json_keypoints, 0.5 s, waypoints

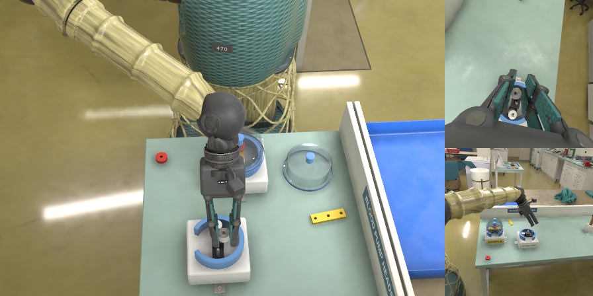R 834 140 169, 52 13 -85, 25 -97 0, 20. Camera 1302 241 1065, -59 -13 -80, -21 98 0
{"arm": {"points": [771.6, 123.9, 270.1, 828.7, 159.6, 168.7, 838.6, 120.5, 168.6]}}

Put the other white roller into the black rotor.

{"arm": {"points": [782.0, 113.4, 244.3, 841.8, 140.1, 143.2, 847.1, 120.4, 143.2]}}
